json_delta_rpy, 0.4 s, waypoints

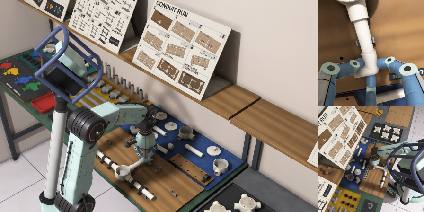R 339 169 35, 0 0 -100, 34 94 0, 23, tips 0 -20 145, 16 10 146, -17 10 146. Base. Camera -88 -1115 1294, 29 76 -58, 93 -36 0

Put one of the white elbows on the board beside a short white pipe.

{"arm": {"position": {"x": -9.3, "y": -3.4, "z": 0.0}, "grip": 0.06, "thumb": {"thumb_x": 0.0, "thumb_y": 28.6, "thumb_z": -18.0}, "index": {"index_x": -34.2, "index_y": -22.7, "index_z": -30.0}, "middle": {"middle_x": 34.9, "middle_y": -20.9, "middle_z": -29.0}}, "base": {"forward": 0.0, "left": -0.1, "turn_left": 0.0}}
